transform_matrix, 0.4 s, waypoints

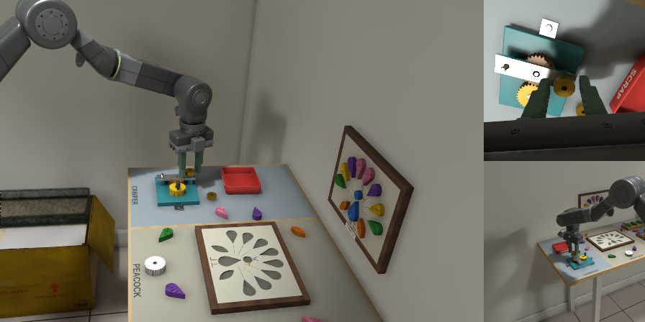R 632 362 58, 0 0 -100, 80 60 0, 37. Camera 771 -696 680, 0 88 -48, 99 5 10
matrix: -0.604 0.797 0.003 0.632 0.797 0.604 -0.003 0.362 -0.004 0.001 -1.000 0.058; gripper: 0.037

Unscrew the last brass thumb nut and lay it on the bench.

matrix: 0.275 0.962 0.000 0.633 0.962 -0.275 0.000 0.362 0.000 0.000 -1.000 0.057
